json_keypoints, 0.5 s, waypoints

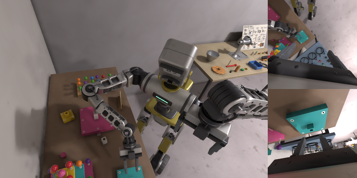R 430 58 103, 45 51 -73, -75 67 1, 46. L 345 209 505, 0 0 -100, 0 100 0, 110. Base. Camera 676 163 962, -60 -37 -71, -60 80 9
{"right": {"points": [375.8, -3.5, 191.6, 454.3, 35.6, 103.3, 405.1, 79.5, 103.6]}, "left": {"points": [345.2, 209.4, 625.4, 345.1, 274.2, 505.3, 345.2, 144.2, 505.5]}, "base": [0.0, 0.0, 0.000]}

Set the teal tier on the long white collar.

{"right": {"points": [376.2, -2.3, 180.6, 454.8, 36.7, 92.3, 405.6, 80.6, 92.6]}, "left": {"points": [345.1, 209.5, 625.4, 345.0, 274.3, 505.3, 345.1, 144.3, 505.5]}}
